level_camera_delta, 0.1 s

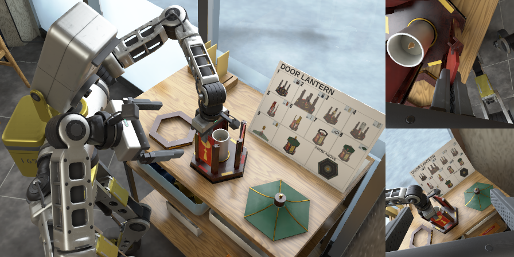R -63 585 533, 75 48 45, 39 24 -89, 110. L 30 947 823, -9 99 9, -70 0 -72, 3. Base. Camera 1133, -1 74 67, 100 1 0

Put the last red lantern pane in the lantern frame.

R500500500 L501521500500500500497 B500500500
